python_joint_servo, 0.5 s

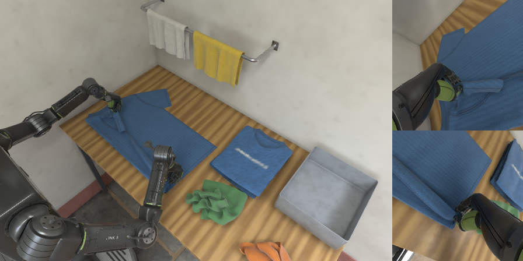R joints 42 21 -32 88 34 -104 30, 503 -176 854, -45 0 -89, 89 0 -45, 0, tips 16 47 121, 21 60 126, 4 56 124, -12 53 122, -28 55 109. L joints 46 32 -25 74 37 -82 12, 600 318 881, -18 -1 -98, -98 -1 18, 0, tips 17 -46 121, 19 -60 125, 5 -57 124, -12 -53 122, -27 -56 109. Torso joints 433. Base. Camera 138 -687 1924, 48 43 -76, 67 -74 0
right.servo_j([0.725, 0.372, -0.558, 1.527, 0.591, -1.807, 0.515])
right.gripper.move(0.000)
right.move_thumb(0.016, 0.047, 0.121)
right.move_index(0.021, 0.060, 0.126)
right.move_middle(0.004, 0.056, 0.124)
right.move_ring(-0.012, 0.053, 0.122)
right.move_little(-0.028, 0.055, 0.109)
left.servo_j([0.805, 0.561, -0.437, 1.294, 0.648, -1.434, 0.216])
left.gripper.move(0.000)
left.move_thumb(0.017, -0.046, 0.121)
left.move_index(0.019, -0.060, 0.125)
left.move_middle(0.005, -0.057, 0.124)
left.move_ring(-0.012, -0.053, 0.122)
left.move_little(-0.027, -0.056, 0.109)
torso.move(0.433)
base.move(0.000, 0.000, 0.000)

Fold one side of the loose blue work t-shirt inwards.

right.servo_j([0.723, 0.361, -0.564, 1.476, 0.593, -1.790, 0.499])
right.move_thumb(0.019, 0.074, 0.105)
right.move_index(0.020, 0.038, 0.117)
right.move_middle(0.004, 0.049, 0.121)
left.servo_j([0.829, 0.507, -0.460, 1.133, 0.632, -1.345, 0.163])
left.move_thumb(0.019, -0.071, 0.107)
left.move_index(0.020, -0.039, 0.117)
left.move_middle(0.005, -0.049, 0.120)
